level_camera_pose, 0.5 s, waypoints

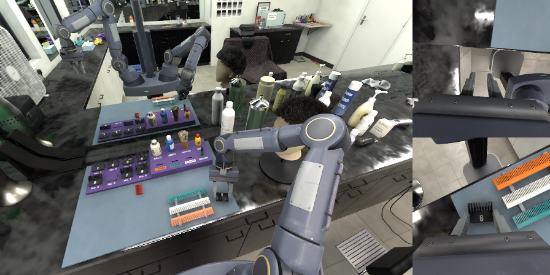R 66 655 370, -3 91 -42, -100 0 7, 49. L -485 439 72, 0 100 0, 96 0 29, 25. Base. Camera 682, 0 67 74, 100 0 0
R517664342497591458400500507049 L379610268500600500596500529025 B500500500

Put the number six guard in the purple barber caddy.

R508651344485591460406500535045
